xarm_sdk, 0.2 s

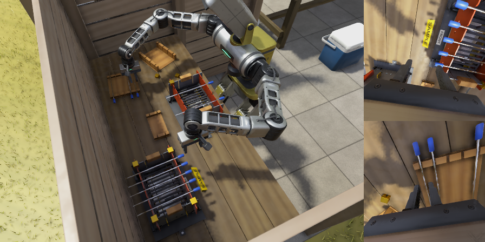R 542 -295 57, -1 0 -100, 98 -18 -1, 22. L 475 337 207, 0 0 -100, 100 -5 0, 60. Base. Camera 688 748 1096, -22 -51 -83, -90 44 -4
right.set_servo_cartesian([541.5, -294.9, 56.9, -179.6, -0.1, 79.8])
right.set_gripper_position(169)
left.set_servo_cartesian([475.1, 337.2, 207.1, 179.9, -0.2, 87.1])
left.set_gripper_position(465)
base.move(0.0, 0.0, 0.0)

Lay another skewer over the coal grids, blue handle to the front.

right.set_servo_cartesian([543.1, -295.9, 53.4, -179.9, 0.0, 79.9])
left.set_servo_cartesian([474.9, 337.3, 207.2, 179.9, -0.2, 87.1])
